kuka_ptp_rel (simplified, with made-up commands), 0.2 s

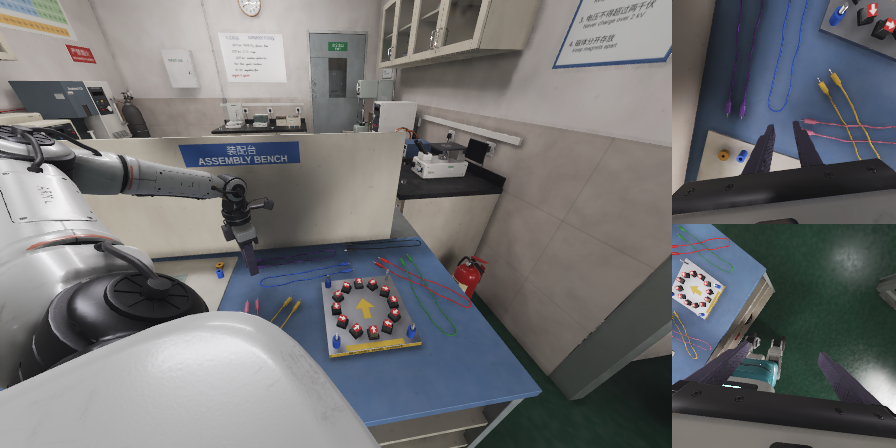R joints 150 32 -101 85 -39 115 -120, 335 -164 525, 0 0 -100, 0 -100 0, 128. L joints 49 115 -77 97 -75 64 -21, 217 638 101, 0 0 -100, -2 -100 0, 33. Torso joints 404. Base. Head 54 32. Camera 123 72 575, 50 68 -53, 81 -59 0

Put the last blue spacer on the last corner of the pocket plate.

R: PTP_REL {A1 0.04, A2 0.09, A3 0.01, A4 0.23, A5 0.03, A6 -0.10, A7 0.11}
L: PTP_REL {A1 2.21, A2 0.54, A3 -4.86, A4 -9.38, A5 4.60, A6 0.11, A7 -17.83}
